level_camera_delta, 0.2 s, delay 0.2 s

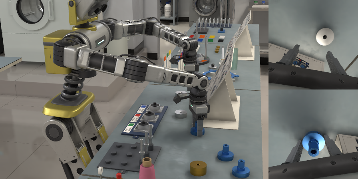R 240 732 1620, 0 100 0, -14 0 99, 59. L 255 680 2034, 0 100 0, 7 0 100, 76. Base. Camera 1567, -1 32 95, 100 2 0

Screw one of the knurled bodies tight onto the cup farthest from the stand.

R500492501500499500490 B500500500
